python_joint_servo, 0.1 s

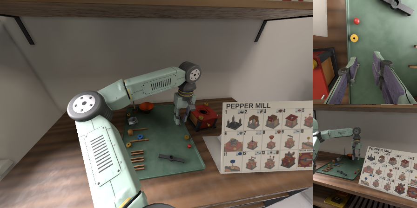R joints -45 110 73 107 66 99 99, 654 -98 123, 0 0 -100, -24 97 0, 33. Torso joints 606. Base. Camera 244 5 494, 82 5 -57, 6 -100 0
arm.servo_j([-0.790, 1.916, 1.274, 1.875, 1.152, 1.730, 1.730])
arm.gripper.move(0.033)
torso.move(0.606)
base.move(0.000, 0.000, 0.000)

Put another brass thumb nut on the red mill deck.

arm.servo_j([-0.959, 1.934, 1.284, 1.973, 1.120, 1.676, 1.374])
